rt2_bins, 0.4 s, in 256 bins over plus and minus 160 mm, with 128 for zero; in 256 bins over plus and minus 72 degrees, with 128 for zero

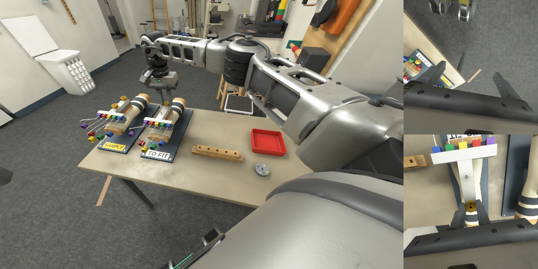R 599 -159 955, 0 0 -100, 59 80 0, 24. L 334 227 1095, 0 0 -100, 0 100 0, 110. Base. Head -31 47. Camera 108 -40 1278, 59 -35 -73, -51 -86 0

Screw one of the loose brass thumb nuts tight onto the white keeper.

0 128 127 128 128 128 39 231 128 128 128 128 128 128 0 128 128 128 128 128
